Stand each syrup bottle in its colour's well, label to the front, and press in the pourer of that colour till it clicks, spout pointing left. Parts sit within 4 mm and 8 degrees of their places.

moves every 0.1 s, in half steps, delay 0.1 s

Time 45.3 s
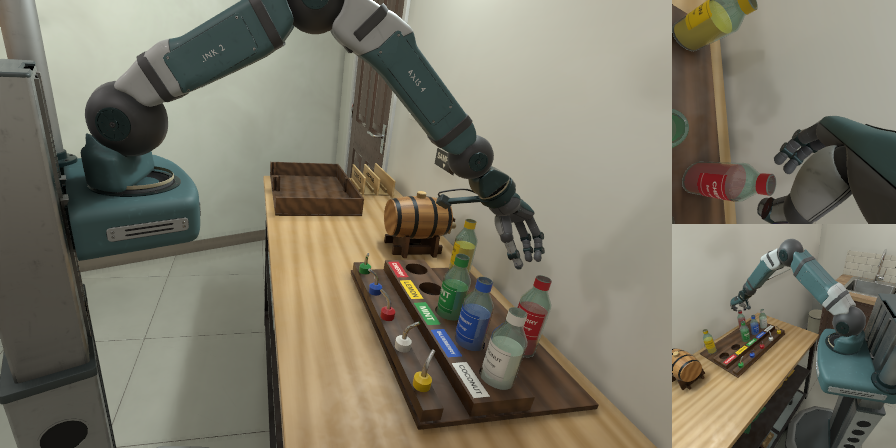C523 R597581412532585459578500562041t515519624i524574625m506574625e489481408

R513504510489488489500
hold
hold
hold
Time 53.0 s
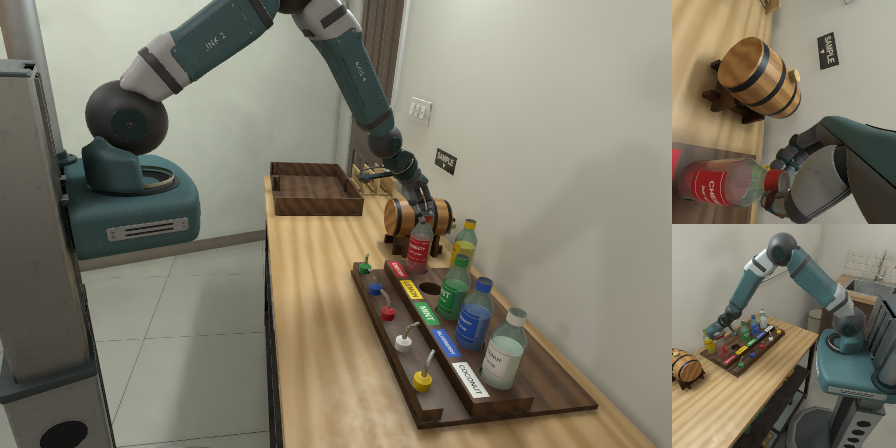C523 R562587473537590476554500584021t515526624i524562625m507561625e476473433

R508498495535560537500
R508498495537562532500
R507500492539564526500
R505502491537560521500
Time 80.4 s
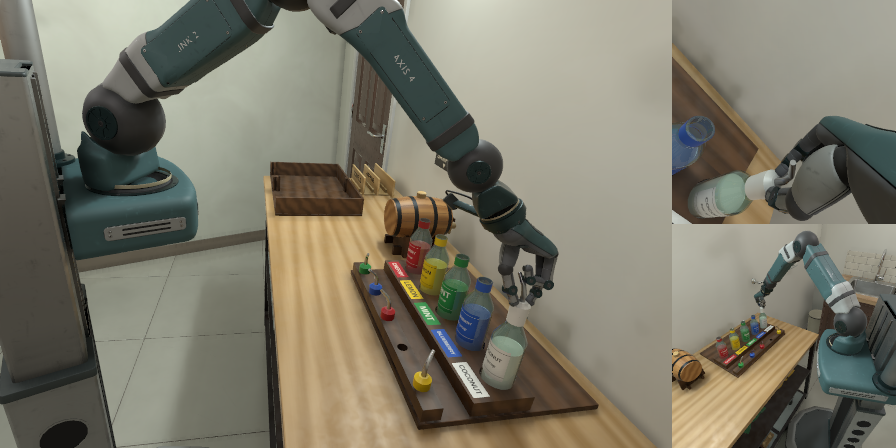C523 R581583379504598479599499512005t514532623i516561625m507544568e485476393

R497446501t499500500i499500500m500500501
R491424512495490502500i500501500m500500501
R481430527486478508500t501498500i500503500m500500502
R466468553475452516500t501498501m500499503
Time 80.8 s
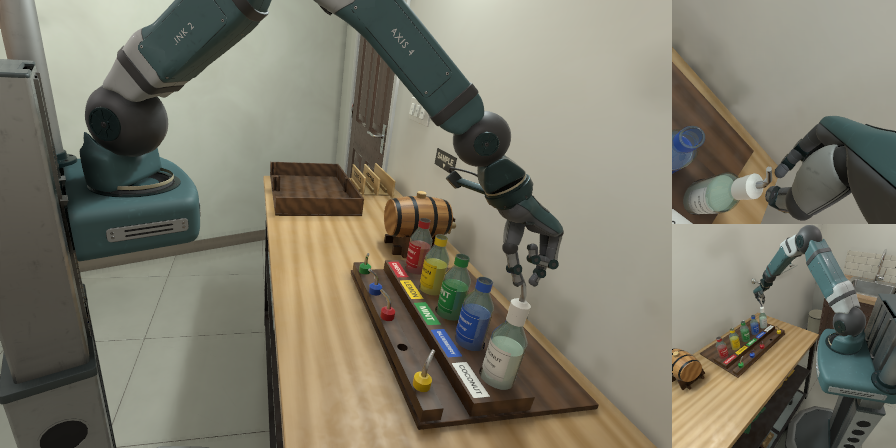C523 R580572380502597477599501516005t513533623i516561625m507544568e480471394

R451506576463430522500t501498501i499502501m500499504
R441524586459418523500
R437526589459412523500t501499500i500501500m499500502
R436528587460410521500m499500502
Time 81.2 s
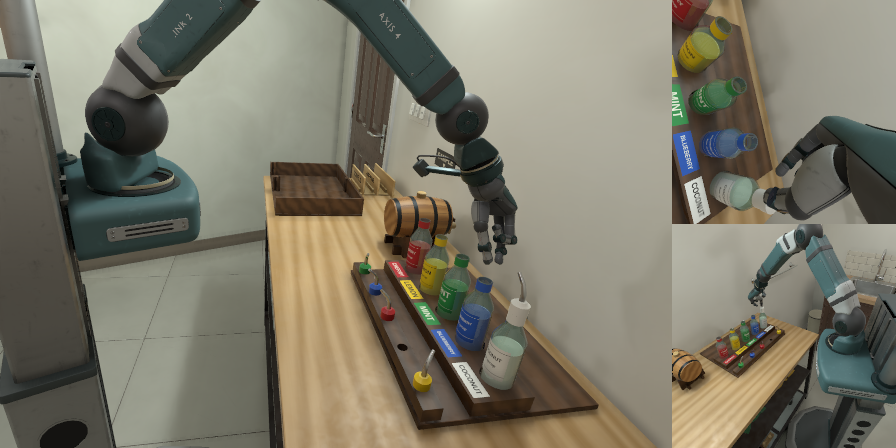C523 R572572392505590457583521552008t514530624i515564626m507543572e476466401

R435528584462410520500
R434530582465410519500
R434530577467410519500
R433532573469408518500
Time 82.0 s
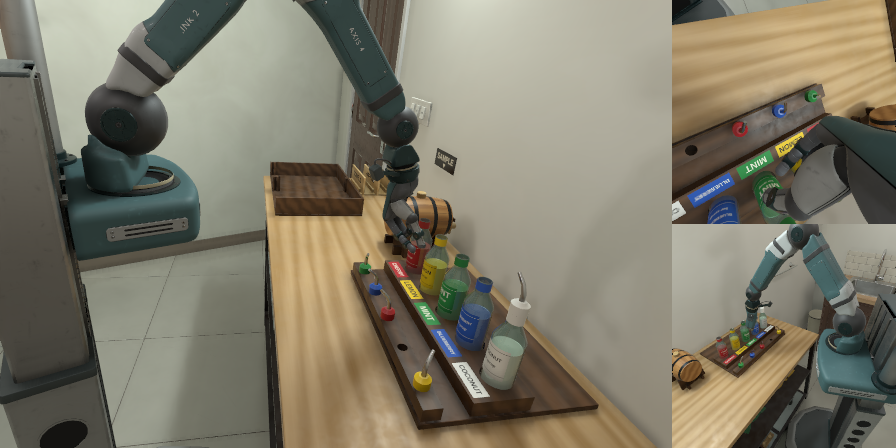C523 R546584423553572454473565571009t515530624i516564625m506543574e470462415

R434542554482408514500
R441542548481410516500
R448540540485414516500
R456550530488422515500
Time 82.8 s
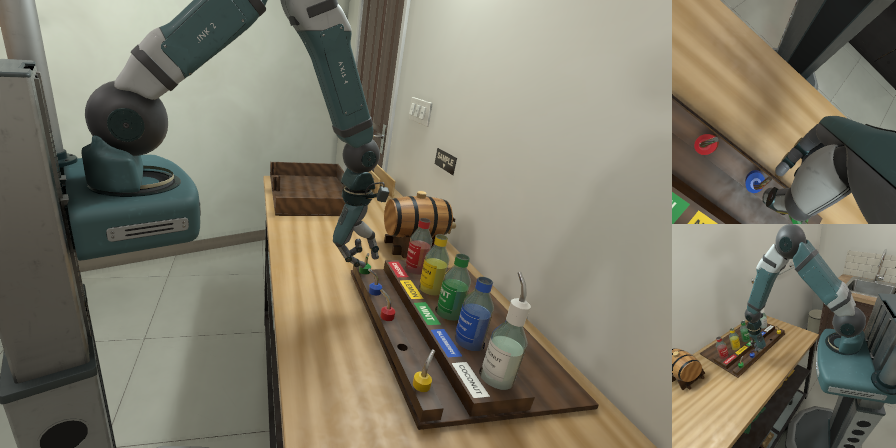C523 R525604441560579510422561487009t515530624i516564625m506543574e474468426

hold
R500500500500500500500
hold
R502500501
R506506500
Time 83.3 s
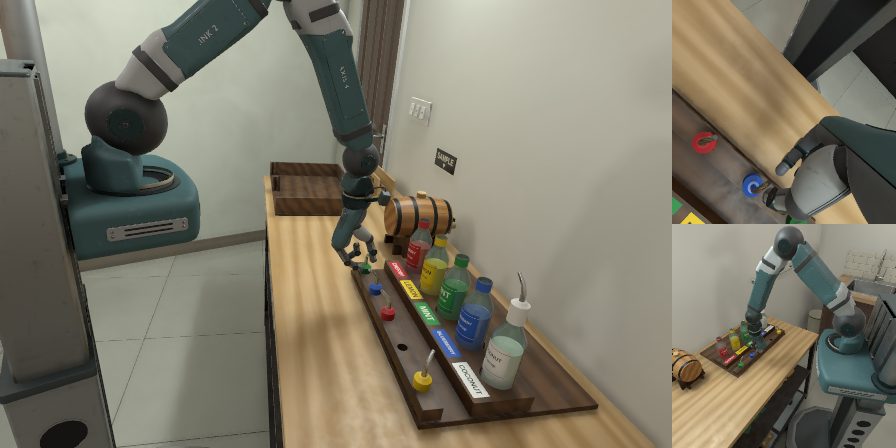C523 R525606441559580513422560483009t515530624i516564625m506543574e475470426

R511514500
R516522502
R522526504
R522524504500502500500t500504499i500497499m500500499
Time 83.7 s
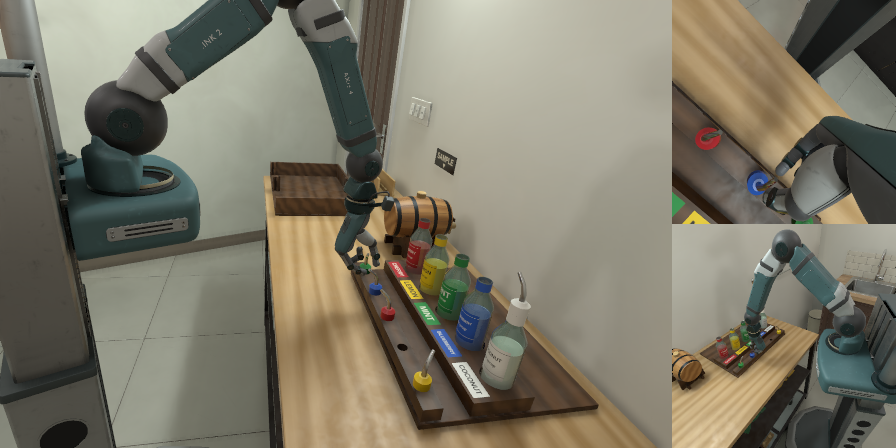C523 R527609441559580512422560483009t515530624i516564625m506543574e478472427

R516518502t500502500i500499500m500501500
Rt500502500i500498500
R503502499t501505499i501495499m500500498
R500500500t500498500i499502500m500500501
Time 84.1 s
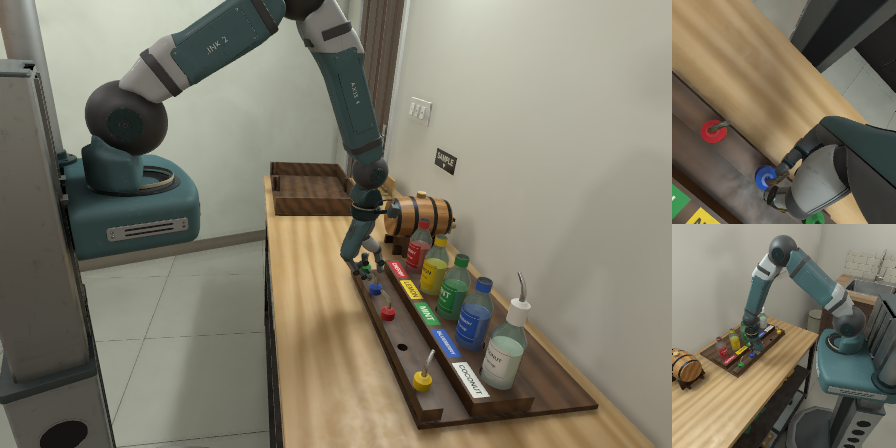C523 R530612442559580512422560484006t515532624i516562625m506544574e481476428

Rt500502500i500499500m500499500
Rt500501501i500499501m500500501
Ri500498501
Rt500503501i500497501
Rt500504500i500495500
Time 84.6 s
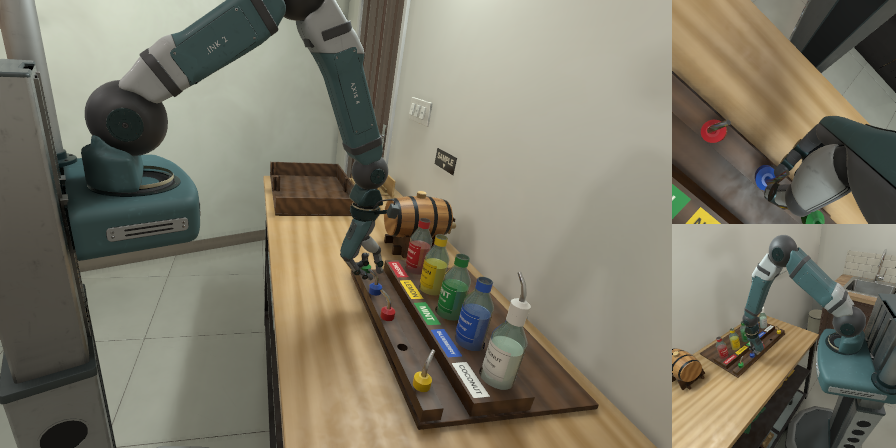C523 R530612442559580512422560484002t515534624i516560625m506543574e481476428

Rt500505500i501494500
Ri501494500
Rt500504498i501495498
Rt500508497i501492496m500500497
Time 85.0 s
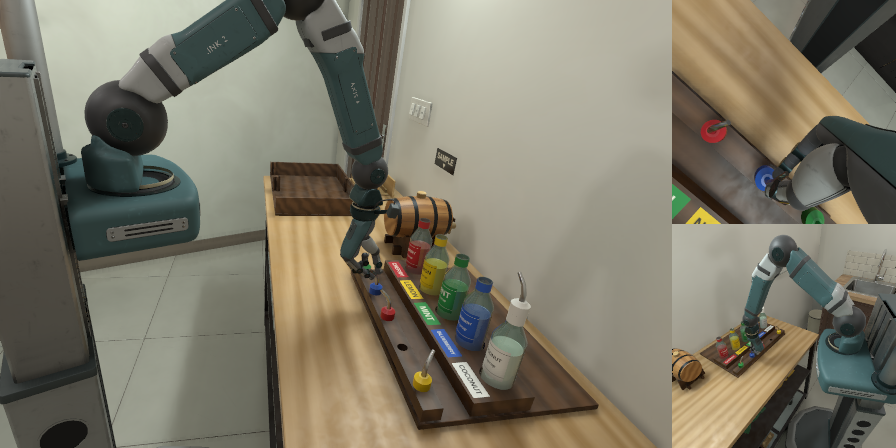C523 R530612442559580512422560484000t515537625i516556627m506544574e481476428

Rt501512495i502490495
Rt501511496m500500497
Rm500500497
Rm500500497
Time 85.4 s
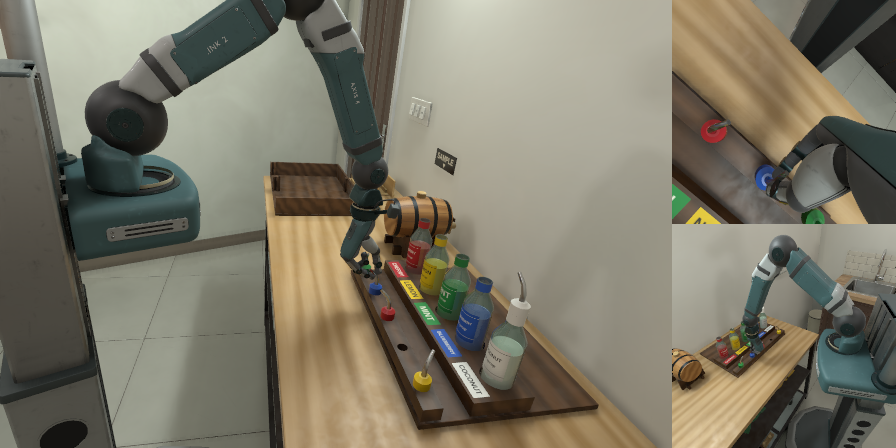C523 R530612442559580512422560484000t515538624i517556625m506544571e481476428

Rm500500497
hold
R500490500m500500497
R500474500
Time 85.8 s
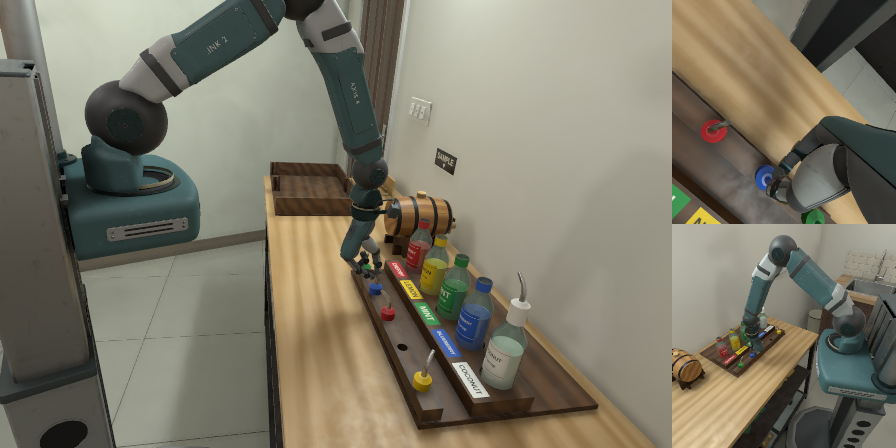C523 R530612442559580512422560484000t515538624i517556625m506544568e481476428

R505454493500506500500t502510497m500500497
R511440483500518500500
R520430465500540500500
R531422443500564500500i501490497m500501498
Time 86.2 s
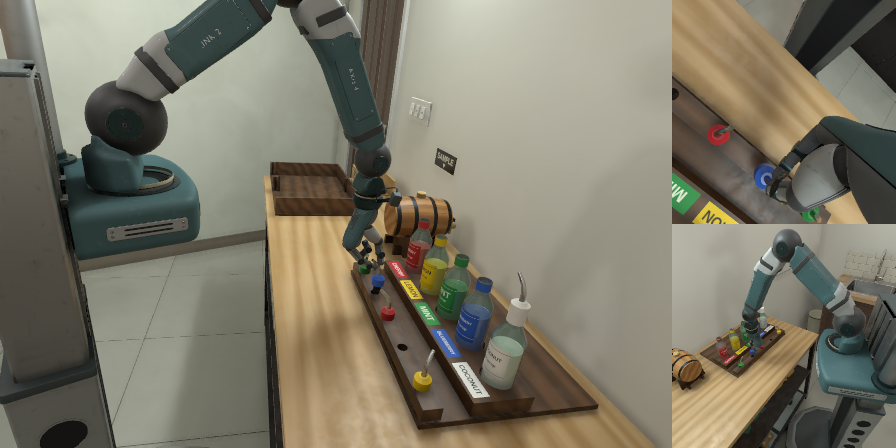C523 R531604440560580509421560488000t516538624i517555625m506544564e477471425

R545412429500580500500
R559408426500588500500
R574410432500590500500
R590416440500590500500
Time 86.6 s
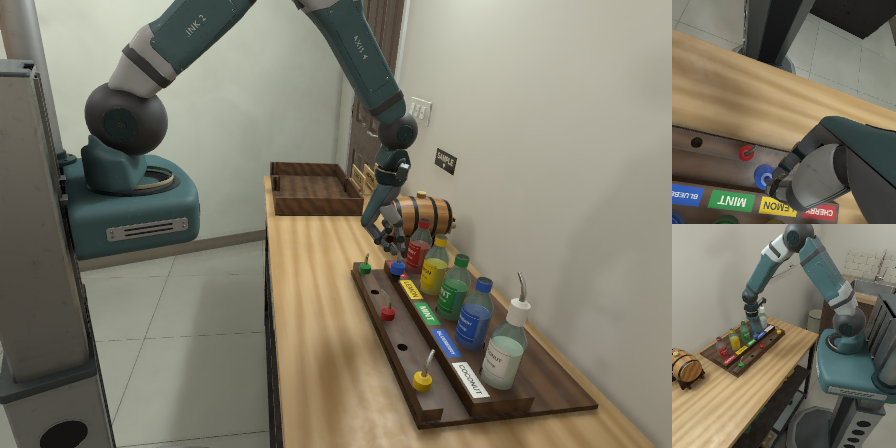C523 R539586426556580478426560530000t516538624i517556626m506545563e472464417

R602426447500586500500
R606442453500580500500
R605462457500574500500
R599482461500564500500
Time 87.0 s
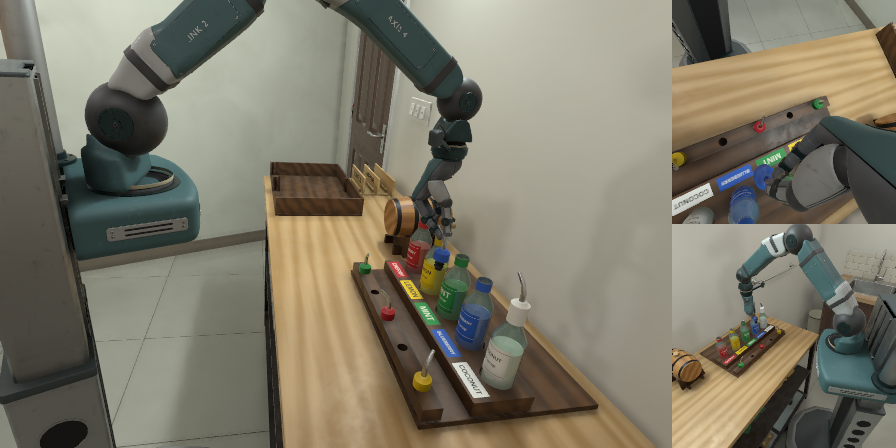C523 R558570413532580449456560567000t516538624i517556626m506545562e479470412

R583496468501550498500
R561502476501536498500
R535502488501520498500
R515500495501508498500
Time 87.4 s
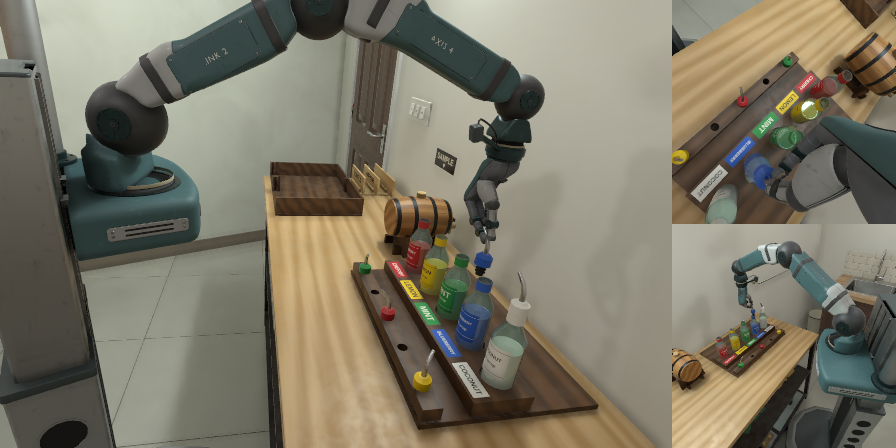C523 R574568406511580441484560578000t516538624i517556626m506545562e492484409

hold
R500500500
hold
R499504502
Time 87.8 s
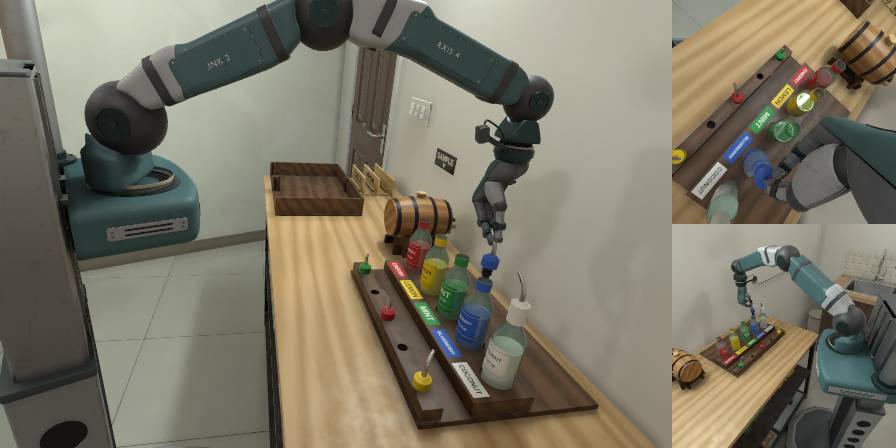C523 R576568405509580441488560579000t516538624i517556626m506545562e493487408

R501510503
R503518503
R502524501
R500524500
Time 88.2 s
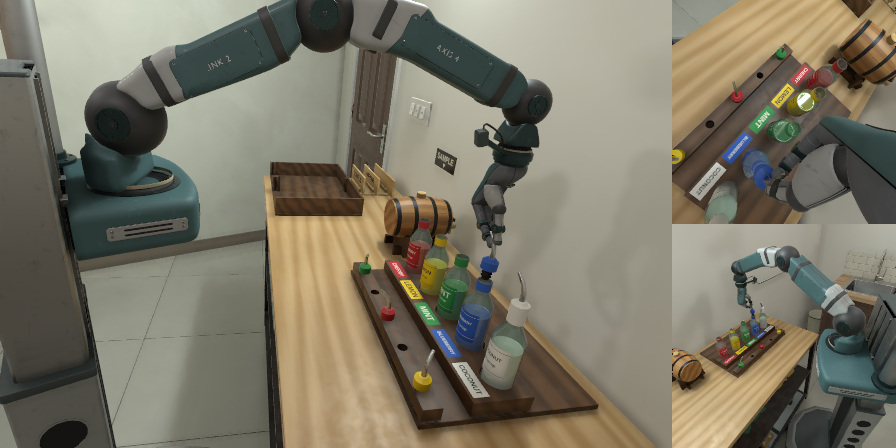C523 R576570406509580441487560579000t516538624i517556626m506545562e493488409

R496522499t503510497
R496518499
R496512499
R498508499t500505498i500495498
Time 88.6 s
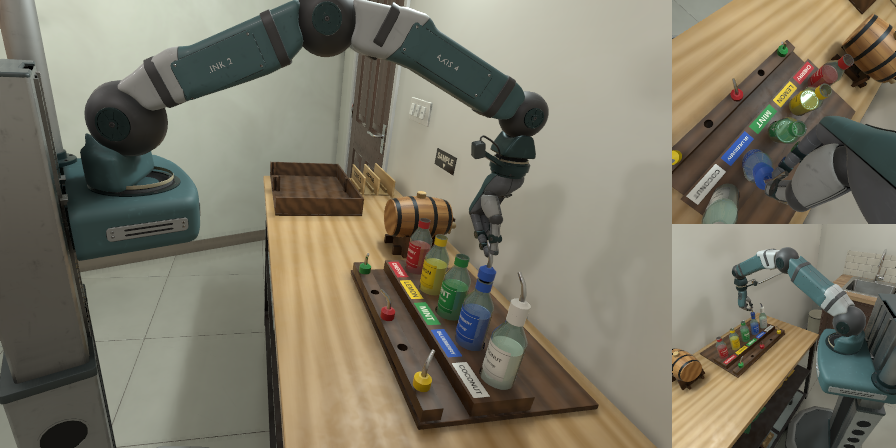C523 R576575405509580441487560579000t517538624i517556626m506545562e494489409

Rt499500500i500499500
Rt499498500i500502500
Rt500496500i500504500
Rt500492500i499509500m500500502
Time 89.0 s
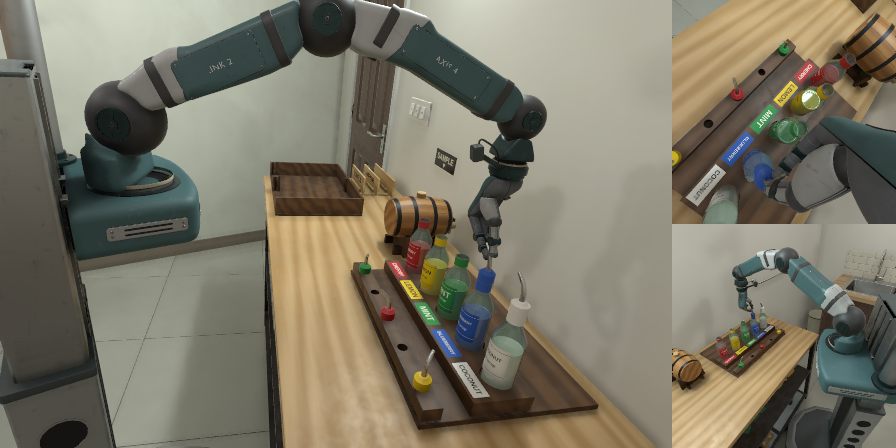C523 R576576405509580441487560579000t516536624i517557626m506545562e494489409

R501500498t500492500i499508500m500497504
Rt499496500m500500505
Ri499501500m500500504
Rm500502505
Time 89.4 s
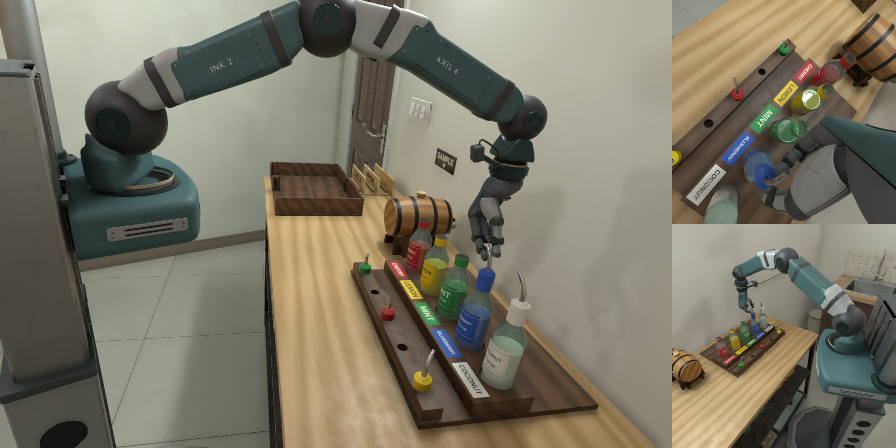C523 R576576405509580441487560579011t516528624i516565626m506543566e494489408

Rm500500506
R500500500501506496500
R500500500501518492500m500499503
R500500500503538482500
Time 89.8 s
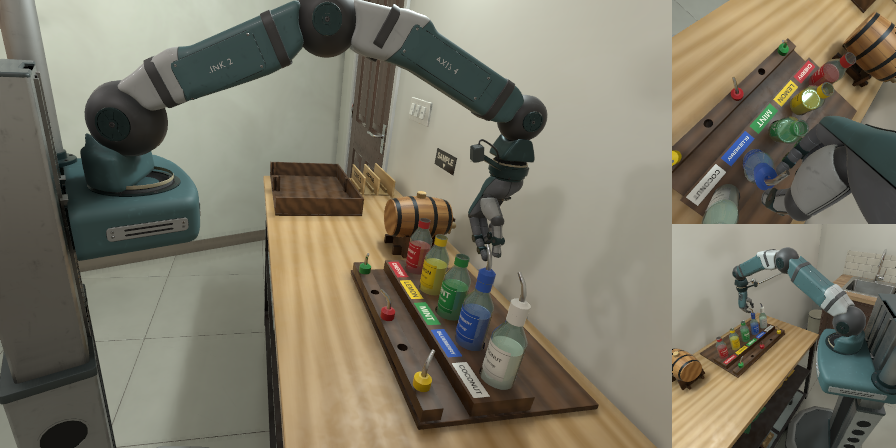C523 R576576405509580440489560579011t515529624i515565626m506544573e494489408

R503502499506560472500
R503502497514576465500
R502502494519584462500
R500502494526586461500
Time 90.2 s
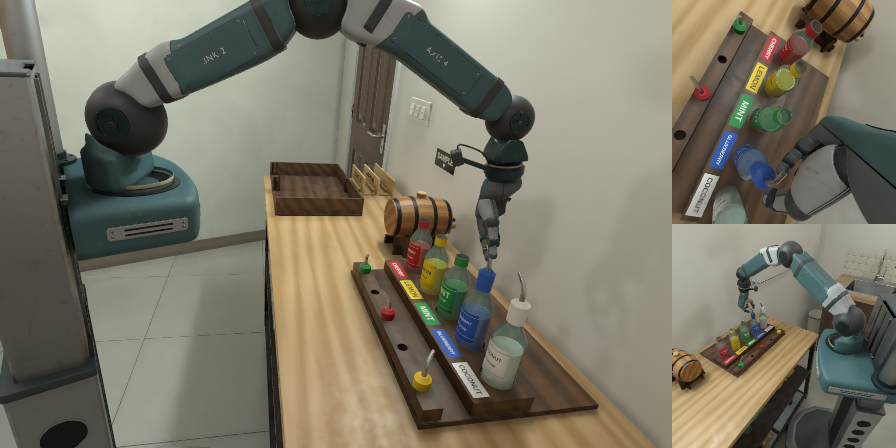C523 R576576405502581441522557579011t515529624i515565626m506543574e490482407

R500504494530584460500
R501506492535580460500
R500506489539576461500
R497506490536564467500
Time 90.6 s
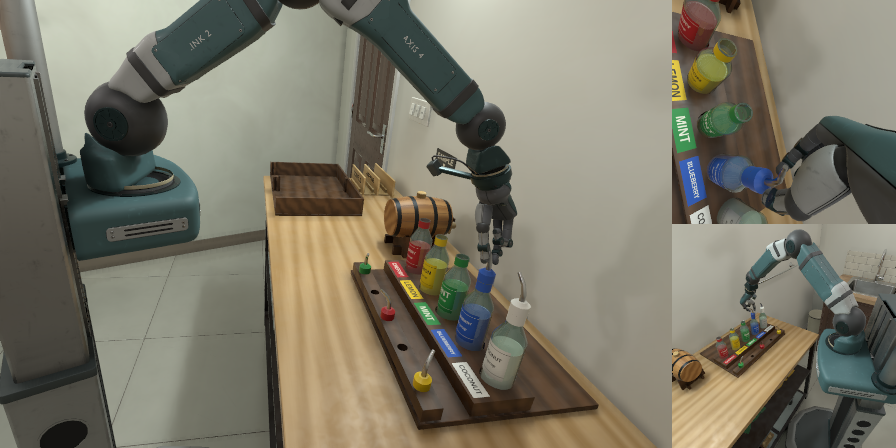C523 R576578404496593462582525551010t515529624i515565626m506543574e483473405

R498504493528544477500
R500502496516524487500
R501500498507510494500
hold
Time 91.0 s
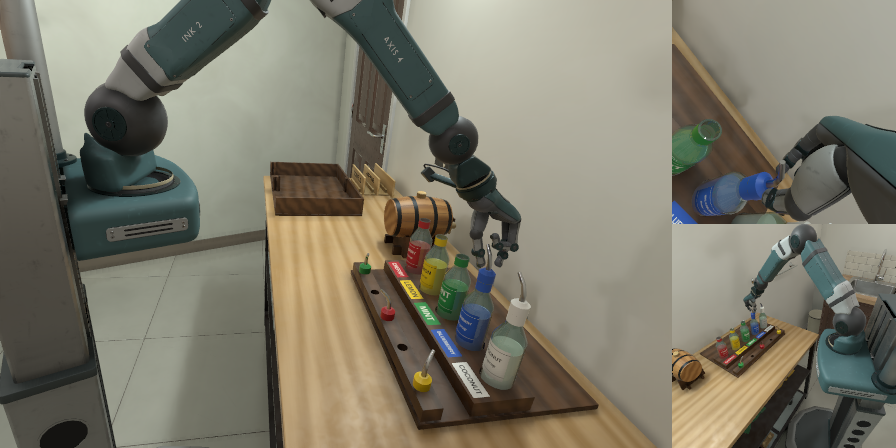C523 R576579403503598482597501522010t515529624i515565626m506543574e480469403

hold
R500506500t500501500i500498500
R500510500t500504499i501494498
R500512500t500503500i500497500
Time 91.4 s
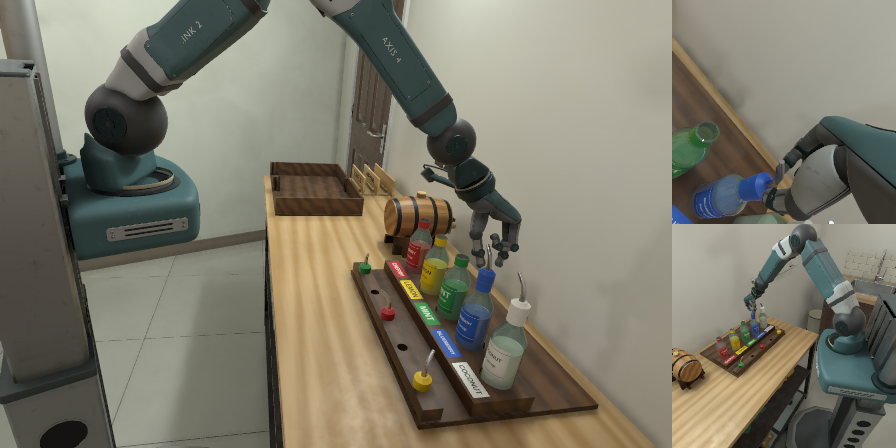C523 R576579403504598483598500521010t515529624i515565626m506543574e480469403

R500512500t500503499i500496499
R500516500t501506498i501494498m500500498
R500522500t500501500i500499500m500500501
R497528501t500503499i500496499m500500499
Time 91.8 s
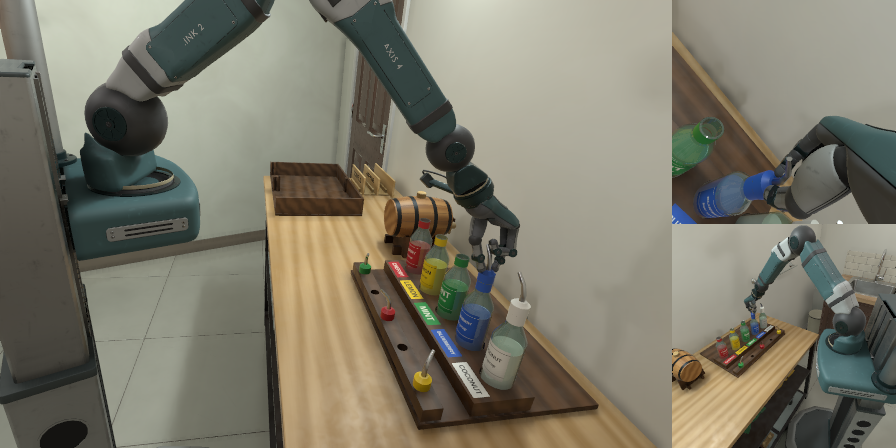C523 R576582403504598483598500521003t515533623i516559625m506543573e481471403

R497536501t501504499i501496499m500500497
R498544499
R498550499t501504500m500500497
R498550499i501495499m500500497
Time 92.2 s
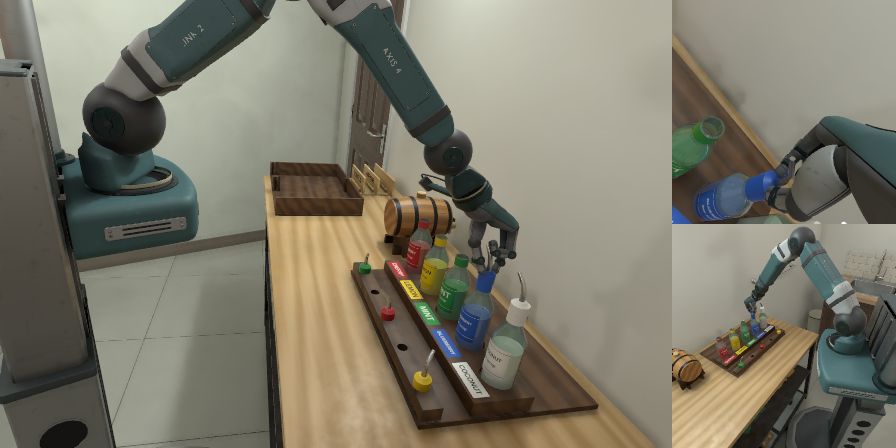C523 R576583403506598483598498521005t514532623i516560625m507543571e482472403

R498550499
hold
hold
R497536501
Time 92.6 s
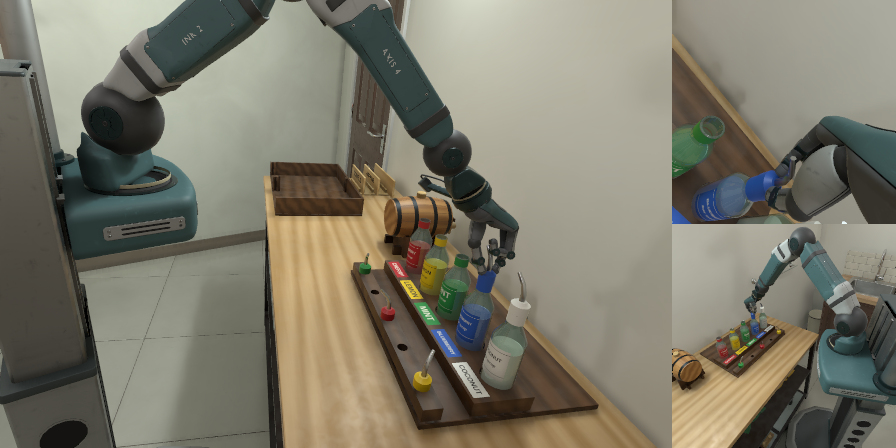C523 R576583403506598483598498521005t514532623i516560625m507544568e482472403

R497518501t502504500i501496499m500500499
R500488500t500501500i500498500m500500499
R497456501501500503500t499500500i500499500m500500501
R492428503504504501500t499500500m500500501
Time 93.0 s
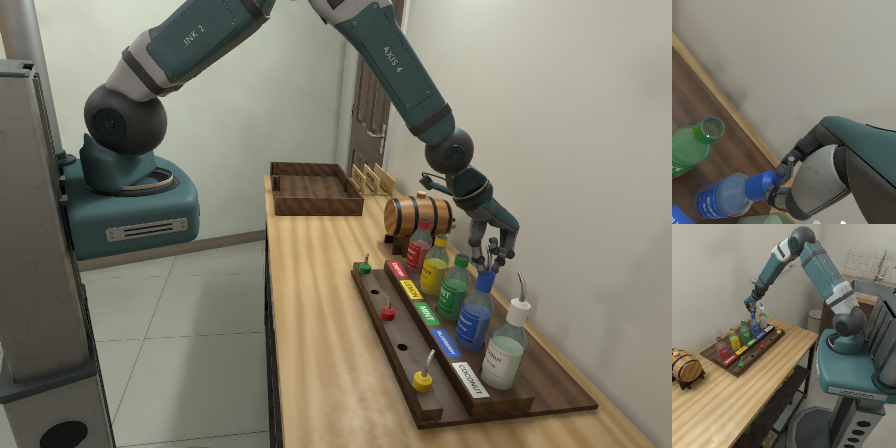C523 R576582403504598483598500521004t514533623i516560625m507544567e481471403

R481424510509512504500t500499500i499503500m500500502
R458466525525532512500t501498501m500500502
R435516539539552522500t501498501i499503501m500500502
R418544552546564526500t501498501m500500502
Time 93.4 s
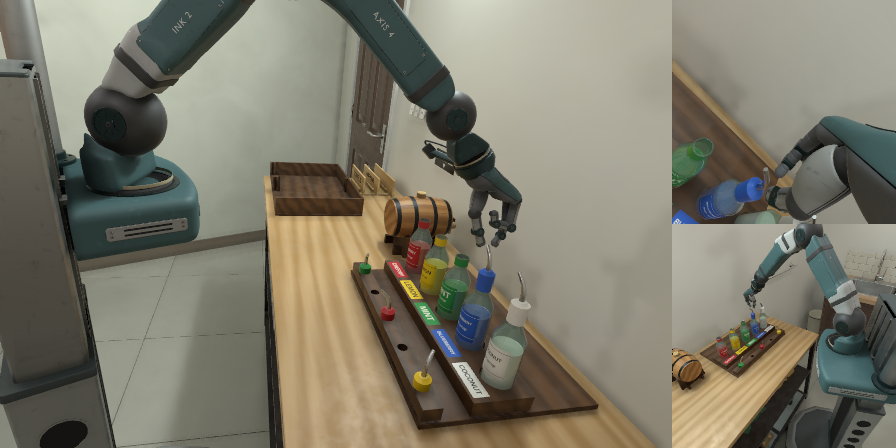C523 R572570406499600492599502511005t514532623i515561625m507543569e474464403

R412548560543566527500i500501500m500500502
R417548569540570529500t501499500m499500502
R428548575538572530500m499500502
R437548585533572532500i500501500m500500502
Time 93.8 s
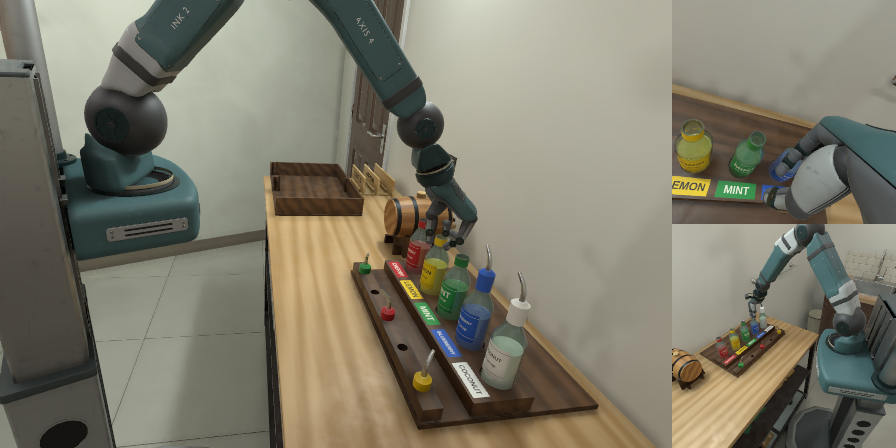C523 R554579419485595527592524469008t515530624i515563625m507543572e471462407

R438548594528570532500m500500502
R437548600521568534500
R439548601516568532500
R446544590509568531500
